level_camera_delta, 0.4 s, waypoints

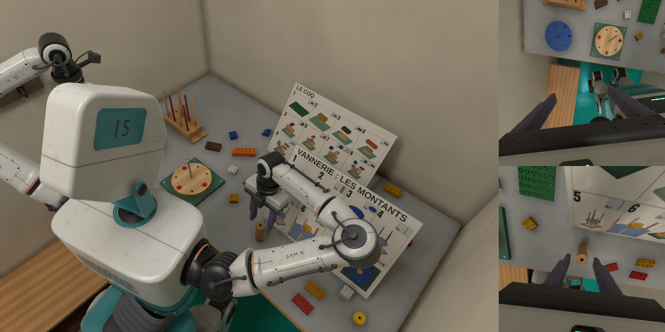R 38 926 535, -8 99 -9, 75 0 -66, 56. L -450 678 697, 0 100 0, 89 0 -45, 128. Base. Camera 1812, 0 77 64, 100 0 0

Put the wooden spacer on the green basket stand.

R497542496500501500500 L500500500 B500500500
